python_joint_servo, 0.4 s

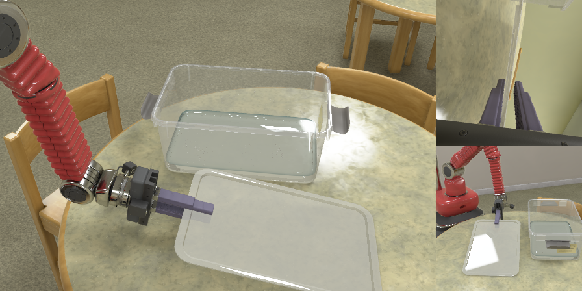R joints 67 45 126 -117 73 82, 18 -590 78, -60 -77 -22, -14 -17 98, 17. Camera -633 -262 850, 68 -38 -63, -49 -87 -2
arm.servo_j([1.168, 0.792, 2.193, -2.035, 1.276, 1.436])
arm.gripper.move(0.017)

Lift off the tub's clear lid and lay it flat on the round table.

arm.servo_j([1.193, 0.713, 2.204, -2.006, 1.086, 1.359])
arm.gripper.move(0.052)
